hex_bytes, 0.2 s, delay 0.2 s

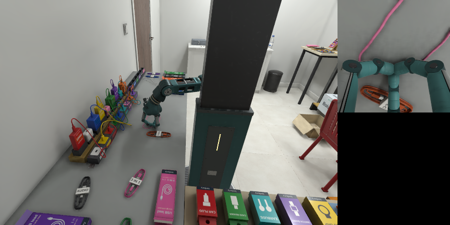R -78 581 793, 0 100 0, 100 0 2, 0, tips 0 -7 138, 7 4 138, -8 5 138. Base. Camera 580, 1 53 85, 100 -1 0

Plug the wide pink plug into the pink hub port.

7FB7FD7F5800800800C1F8007F27E081E80F7F97EC8117F9800800800
